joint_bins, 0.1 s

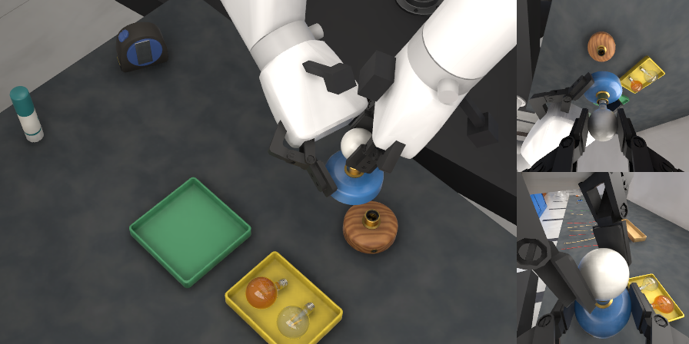R joints 67 6 -13 130 150 26 -157, 380 152 143, 35 86 -38, 93 -38 0, 69. L joints 32 -37 -12 149 9 51 135, 379 169 205, 17 -33 -93, 89 46 0, 38. Camera 895 402 969, -45 -33 -83, -59 81 -1

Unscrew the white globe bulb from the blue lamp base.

128 128 128 128 128 128 128 166 121 125 138 131 128 125 148 96
